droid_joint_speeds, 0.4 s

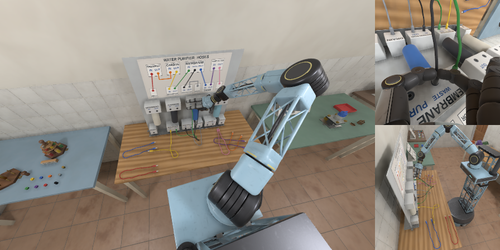R joints 60 56 49 104 3 25 -115, 767 -127 1145, 39 52 -76, -1 82 57, 0, tips 0 -13 157, 30 115 165, 0 8 159, -30 117 163. Torso joints 745. Base. Head -16 50. Camera 9 182 1892, 62 -18 -76, -28 -96 0

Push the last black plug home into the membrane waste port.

[-0.01, 0.01, 0.00, -0.02, 0.00, 0.01, 0.01, 1.00, 0.000, 0.000, 0.000, 0.000, 0.002, -0.001, 0.000, 0.000, 0.000, 0.000, 0.000, 0.001, 0.000, 0.000, 0.000, 0.000, 0.00, 0.00]
